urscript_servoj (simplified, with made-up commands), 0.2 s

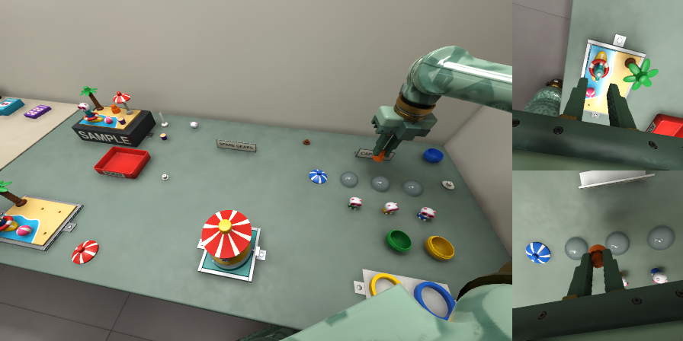R joints 114 86 -106 106 121 -102 78, 426 -477 115, 1 0 -100, -43 -90 -1, 15. L joints 109 50 -107 48 133 -102 89, 601 502 132, 0 -1 -100, 87 -49 0, 28. Torso joints 247. Base. Head -20 50. Camera 177 -27 496, 60 -22 -77, -34 -94 0
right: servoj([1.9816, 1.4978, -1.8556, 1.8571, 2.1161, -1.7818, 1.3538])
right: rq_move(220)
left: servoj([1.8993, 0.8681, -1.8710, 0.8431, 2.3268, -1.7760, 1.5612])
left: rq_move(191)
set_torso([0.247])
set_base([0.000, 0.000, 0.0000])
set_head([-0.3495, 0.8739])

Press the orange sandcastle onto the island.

right: servoj([1.9813, 1.4947, -1.8558, 1.8559, 2.1166, -1.7829, 1.3560])
right: rq_move(255)
left: servoj([1.8963, 0.8646, -1.8700, 0.8342, 2.3285, -1.7762, 1.5563])
set_base([0.008, 0.007, 0.0225])
